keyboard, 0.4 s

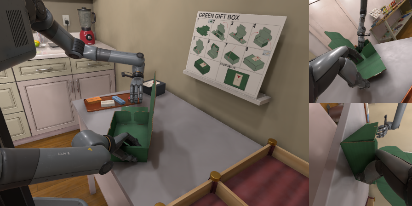R -54 501 554, 69 72 8, -2 -9 100, 4, tips 16 34 123, 24 54 125, 6 54 124, -13 54 122. L -88 453 928, 2 90 -43, -5 43 90, 75, tips 17 -1 124, 28 -92 125, 6 -93 125, -17 -93 121. Base. Camera 529, 2 45 89, 100 -4 0

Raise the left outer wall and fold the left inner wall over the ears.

R> x4 L> a5 f29 s22 k1 e1 x1
